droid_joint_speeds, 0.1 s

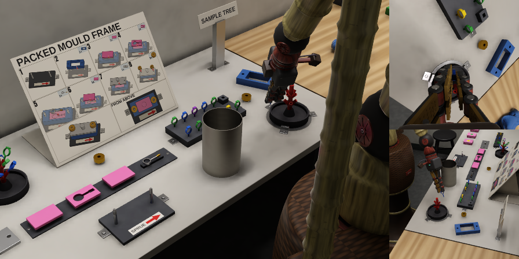R joints 13 -18 80 84 -43 8 -43, 559 -147 918, 44 -20 -88, 84 -27 48, 7. Torso joints 266. Camera -471 653 1739, 71 -38 -59, -48 -88 -1

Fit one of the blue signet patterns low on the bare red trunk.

[0.07, -0.49, 0.54, -0.17, -0.66, 0.01, 0.85, 1.00, 0.001]
